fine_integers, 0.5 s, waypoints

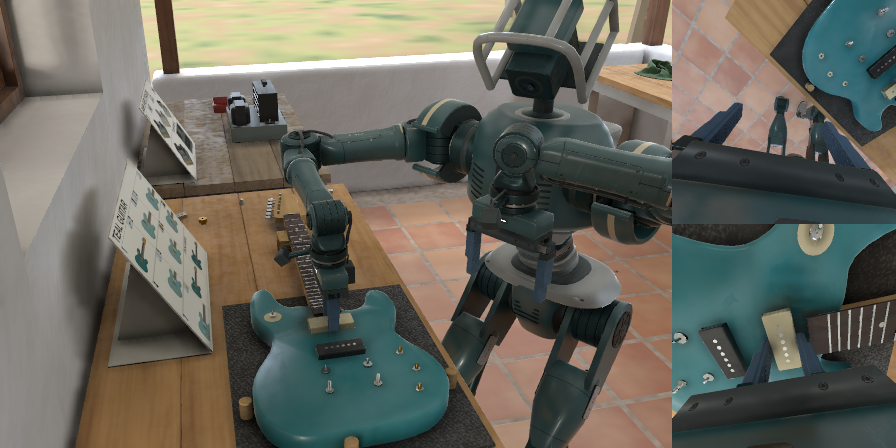R 458 -138 62, 0 1 -100, -50 -87 -1, 34. L 377 176 245, 0 0 -100, 0 -100 0, 110. Base. Camera 1144 660 745, -60 -68 -42, -75 67 -2
45808,-13823,6208,-30237,8057,120,3417,37728,17622,24548,31407,25,10,11000,0,0,0

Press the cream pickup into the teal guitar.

45836,-13866,4609,-30251,8072,140,86,37769,17611,24515,31409,25,1,11000,-12,-14,0
